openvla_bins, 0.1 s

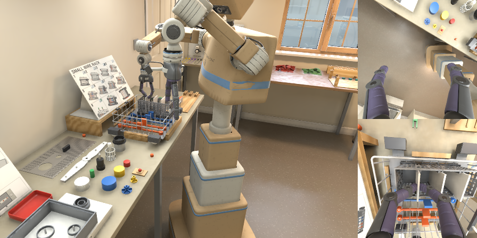R -197 -142 1618, 2 90 44, 96 11 -27, 0, tips 0 -6 145, 0 9 146. L -23 -43 846, -3 90 43, -22 -43 88, 126, tips 0 75 146, 0 -74 147. Base. Camera 725, 3 -90 -43

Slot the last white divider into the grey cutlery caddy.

128 128 128 128 128 128 0 128 125 129 128 132 129 128 128 128 128 128 128 255 128 128 128 128 128 128 128 128 128
